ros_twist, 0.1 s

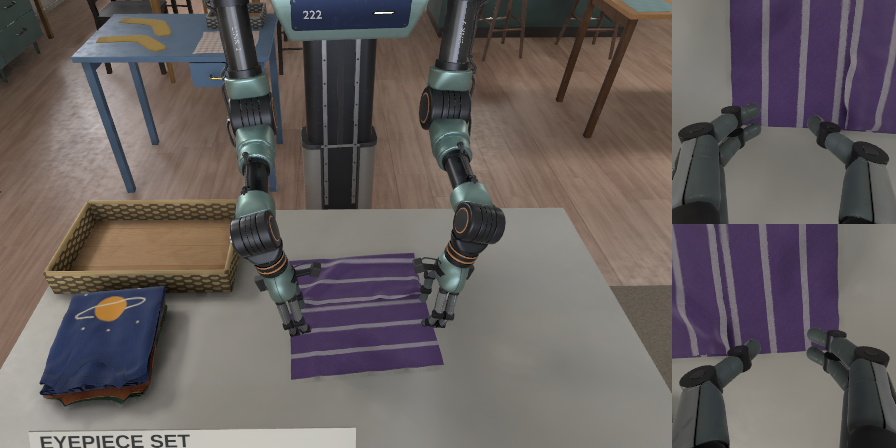R 453 -130 81, 4 29 -96, 100 0 4, 49, tips 0 -34 146, 12 32 146, -12 32 146. L 456 135 79, 3 -28 -96, -100 0 -3, 49, tips 0 34 145, 12 -33 146, -12 -33 147. Base. Camera 1074 -114 872, -75 7 -66, 9 100 0

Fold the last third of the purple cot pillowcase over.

right_twist: {linear: {x: 0.010, y: 0.000, z: -0.005}, angular: {x: 0.00, y: 0.00, z: 0.00}}
right_gripper: {position: 0.049}
right_thumb: {thumb_x: 0.000, thumb_y: 0.000, thumb_z: 0.000}
right_index: {index_x: 0.000, index_y: 0.000, index_z: 0.000}
right_middle: {middle_x: 0.000, middle_y: 0.000, middle_z: 0.000}
left_twist: {linear: {x: 0.010, y: 0.000, z: -0.005}, angular: {x: 0.00, y: 0.00, z: 0.00}}
left_gripper: {position: 0.049}
left_thumb: {thumb_x: 0.000, thumb_y: 0.000, thumb_z: 0.000}
left_index: {index_x: 0.000, index_y: 0.000, index_z: 0.000}
left_middle: {middle_x: 0.000, middle_y: 0.000, middle_z: 0.000}
cmd_vel: {linear: {x: -0.004, y: 0.000}, angular: {z: 0.00}}
